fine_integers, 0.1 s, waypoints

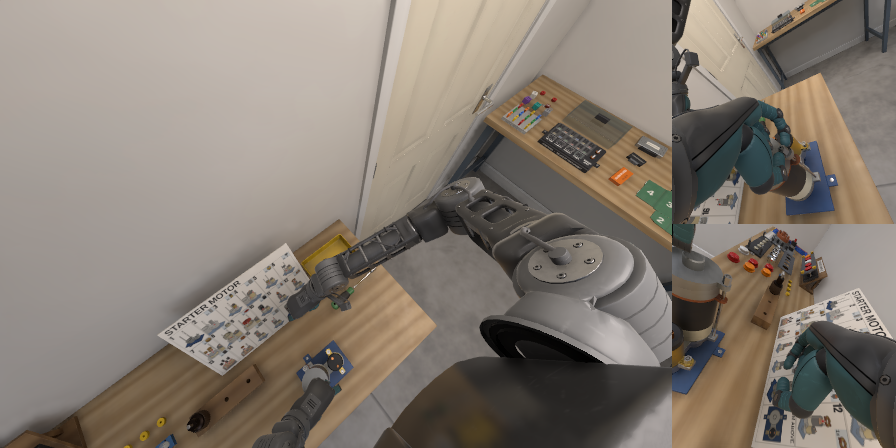R 340 -60 172, 0 0 -100, 34 94 0, 5, tips 17 32 107, 18 62 108, 6 43 74, -10 40 66. L 146 64 198, -7 -1 -100, -9 100 -1, 0, tips 10 -37 106, 25 -55 108, 7 -44 70, -10 -41 62. Base. Camera 200 -46 1027, 28 -32 -90, -75 -66 0
34004,-5993,17218,-5469,-30898,-7,529,1716,3224,10673,1828,6190,10786,630,4316,7415,-996,4017,6608,14557,6415,19770,1406,-30719,126,0,1007,-3726,10589,2525,-5532,10796,672,-4435,7036,-1007,-4140,6243,0,0,0

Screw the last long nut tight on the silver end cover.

33979,-5942,17226,-5460,-30858,13,634,1694,3135,10647,1834,6250,10770,628,4324,7383,-998,4017,6568,14565,6458,19766,1484,-30695,148,288,1177,-3359,10489,2469,-6010,10714,669,-4441,6968,-1004,-4137,6162,26,27,-8
